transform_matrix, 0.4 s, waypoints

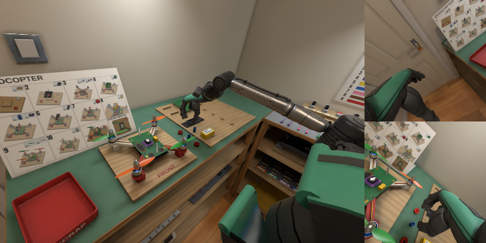R 468 -499 984, 4 0 -100, 100 -4 4, 33, tips 15 23 125, 23 71 125, 6 70 125, -10 40 66, -21 39 59. L 432 286 1086, 1 0 -100, -100 1 -1, 96, tips 15 12 123, 21 -106 124, 4 -106 125, -13 -107 122, -28 -104 102. Base. Head -46 26. Camera 128 -66 1303, 56 -64 -52, -71 -70 10
right matrix: 0.038 0.999 0.037 0.468 0.999 -0.038 -0.005 -0.499 -0.003 0.037 -0.999 0.984; gripper: 0.033; thumb: 0.015 0.023 0.125; index: 0.023 0.071 0.125; middle: 0.006 0.070 0.125; ring: -0.010 0.040 0.066; little: -0.021 0.039 0.059
left matrix: -0.007 -1.000 0.011 0.432 -1.000 0.007 0.003 0.286 -0.003 -0.011 -1.000 1.086; gripper: 0.096; thumb: 0.015 0.012 0.123; index: 0.021 -0.106 0.124; middle: 0.004 -0.106 0.125; ring: -0.013 -0.107 0.122; little: -0.028 -0.104 0.102
base: 0.000 0.000 0.000
head: -0.798 0.455

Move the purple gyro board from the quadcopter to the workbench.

right matrix: 0.037 0.999 0.032 0.470 0.999 -0.037 -0.004 -0.489 -0.003 0.032 -0.999 0.990; gripper: 0.032; thumb: 0.015 0.023 0.124; index: 0.023 0.070 0.125; ring: -0.010 0.041 0.065; little: -0.021 0.040 0.059
left matrix: 0.001 -1.000 -0.001 0.431 -1.000 -0.001 0.000 0.287 0.000 0.001 -1.000 1.086
base: 0.000 0.001 0.000
head: -0.796 0.455
